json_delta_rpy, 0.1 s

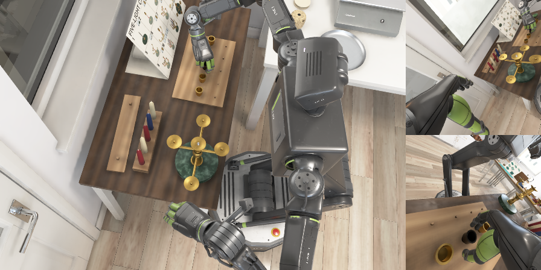R 313 -432 48, 1 0 -100, -43 90 0, 54, tips 15 11 125, 23 80 125, 6 81 126, -10 40 66, -21 39 59. L 361 322 400, 0 0 -100, -76 64 0, 96, tips 15 12 123, 21 -106 124, 4 -106 125, -13 -107 122, -28 -104 102. Base. Camera 382 533 1448, -4 -41 -91, -100 -1 5

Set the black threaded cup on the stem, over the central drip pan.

{"right": {"grip": 0.47, "thumb": {"thumb_x": 0.1, "thumb_y": 3.3, "thumb_z": 0.0}, "index": {"index_x": 0.0, "index_y": -2.4, "index_z": 0.0}, "middle": {"middle_x": 0.0, "middle_y": -2.1, "middle_z": -0.9}}}
